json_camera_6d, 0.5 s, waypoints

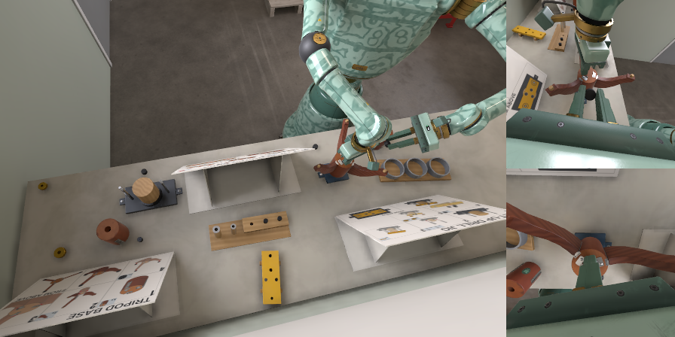R 326 -26 948, -4 42 91, -90 39 -22, 0. L 447 -85 886, -84 27 47, -5 -91 42, 19. Base. Camera 966, 4 -42 -91
{"right": {"position": [0.326, -0.026, 0.948], "rotation": [0.440, 0.823, -0.359, -0.897, 0.386, -0.216], "gripper": 0.000}, "left": {"position": [0.447, -0.085, 0.886], "rotation": [-0.534, -0.330, -0.778, -0.053, -0.906, 0.421], "gripper": 0.019}, "base": [0.000, 0.000, 0.000]}

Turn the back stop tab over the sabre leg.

{"right": {"position": [0.309, -0.015, 0.941], "rotation": [0.207, 0.889, -0.408, -0.978, 0.173, -0.119], "gripper": 0.000}, "left": {"position": [0.447, -0.085, 0.886], "rotation": [-0.534, -0.330, -0.778, -0.053, -0.906, 0.421], "gripper": 0.000}, "base": [0.000, 0.000, 0.000]}
